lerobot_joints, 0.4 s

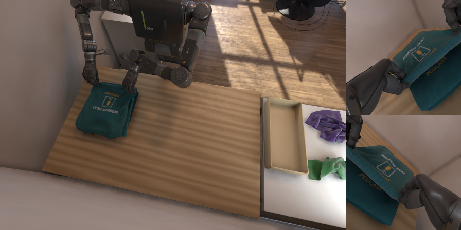R joints -45 67 18 132 -151 37 -142, 336 -350 120, 21 3 -98, 96 17 21, 0, tips 16 36 125, 20 52 126, 3 51 126, -13 47 122, -28 49 109. L joints 66 -2 -104 109 15 -98 102, 337 -131 118, 21 -4 -98, -96 19 -21, 3, tips 17 -33 125, 22 -52 126, 5 -52 127, -13 -47 122, -27 -49 110. Torso joints 372. Base. Camera 840 287 1070, -39 -11 -92, -24 97 -1
{"right_j1.pos": -45.2, "right_j2.pos": 66.9, "right_j3.pos": 18.1, "right_j4.pos": 131.5, "right_j5.pos": -150.8, "right_j6.pos": 36.7, "right_j7.pos": -141.7, "right_grip.pos": 0, "right_thumb_x.pos": 15.5, "right_thumb_y.pos": 35.8, "right_thumb_z.pos": 124.8, "right_index_x.pos": 20.5, "right_index_y.pos": 51.8, "right_index_z.pos": 126.0, "right_middle_x.pos": 3.4, "right_middle_y.pos": 50.6, "right_middle_z.pos": 126.3, "right_ring_x.pos": -12.7, "right_ring_y.pos": 46.7, "right_ring_z.pos": 121.8, "right_little_x.pos": -27.7, "right_little_y.pos": 48.5, "right_little_z.pos": 109.5, "left_j1.pos": 66.4, "left_j2.pos": -1.6, "left_j3.pos": -104.0, "left_j4.pos": 109.0, "left_j5.pos": 15.2, "left_j6.pos": -97.5, "left_j7.pos": 101.8, "left_grip.pos": 4, "left_thumb_x.pos": 16.8, "left_thumb_y.pos": -33.4, "left_thumb_z.pos": 125.3, "left_index_x.pos": 22.0, "left_index_y.pos": -52.0, "left_index_z.pos": 126.2, "left_middle_x.pos": 4.7, "left_middle_y.pos": -51.6, "left_middle_z.pos": 127.3, "left_ring_x.pos": -12.7, "left_ring_y.pos": -47.2, "left_ring_z.pos": 121.6, "left_little_x.pos": -27.2, "left_little_y.pos": -49.4, "left_little_z.pos": 109.6, "t1.pos": 371.6, "forward.pos": 0.0, "left.pos": 0.0, "turn_left.pos": 0.0}

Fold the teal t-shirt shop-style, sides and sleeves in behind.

{"right_j1.pos": -48.9, "right_j2.pos": 60.8, "right_j3.pos": 18.1, "right_j4.pos": 131.7, "right_j5.pos": -155.1, "right_j6.pos": 33.7, "right_j7.pos": -144.2, "right_grip.pos": 0, "right_thumb_x.pos": 19.8, "right_thumb_y.pos": 74.7, "right_thumb_z.pos": 104.8, "right_index_x.pos": 19.0, "right_index_y.pos": 28.8, "right_index_z.pos": 115.1, "right_middle_x.pos": 5.1, "right_middle_y.pos": 38.2, "right_middle_z.pos": 119.6, "right_ring_x.pos": -12.7, "right_ring_y.pos": 47.5, "right_ring_z.pos": 121.8, "right_little_x.pos": -27.6, "right_little_y.pos": 48.5, "right_little_z.pos": 109.5, "left_j1.pos": 58.6, "left_j2.pos": -2.1, "left_j3.pos": -103.7, "left_j4.pos": 108.8, "left_j5.pos": 6.8, "left_j6.pos": -101.1, "left_j7.pos": 99.6, "left_grip.pos": 0, "left_thumb_x.pos": 20.0, "left_thumb_y.pos": -74.3, "left_thumb_z.pos": 105.2, "left_index_x.pos": 18.0, "left_index_y.pos": -27.7, "left_index_z.pos": 113.8, "left_middle_x.pos": 5.1, "left_middle_y.pos": -37.0, "left_middle_z.pos": 119.7, "left_ring_x.pos": -12.7, "left_ring_y.pos": -47.9, "left_ring_z.pos": 121.6, "left_little_x.pos": -27.1, "left_little_y.pos": -49.3, "left_little_z.pos": 109.5, "t1.pos": 371.5, "forward.pos": -0.2, "left.pos": -0.1, "turn_left.pos": 0.0}
